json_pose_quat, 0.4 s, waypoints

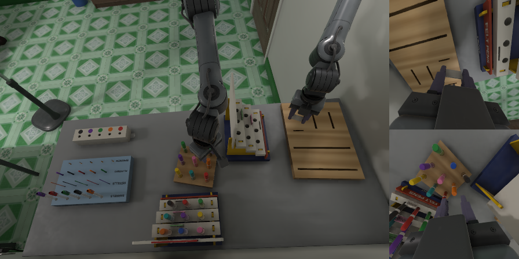R 363 -222 170, 0 1 -100, -66 75 1, 32. L 219 136 130, 2 0 -100, -48 -88 -1, 39. Base. Camera 617 -210 838, -47 -7 -88, 3 99 -10
{"right": {"position": [0.363, -0.222, 0.170], "rotation": [0.001, 0.355, -0.935, -0.005], "gripper": 0.032}, "left": {"position": [0.219, 0.136, 0.130], "rotation": [0.003, -0.968, 0.249, -0.009], "gripper": 0.039}, "base": [0.000, 0.000, 0.000]}

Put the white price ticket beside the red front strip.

{"right": {"position": [0.364, -0.222, 0.171]}, "left": {"position": [0.212, 0.076, 0.159], "rotation": [0.005, -0.870, 0.493, -0.008], "gripper": 0.029}, "base": [0.000, 0.001, 0.000]}
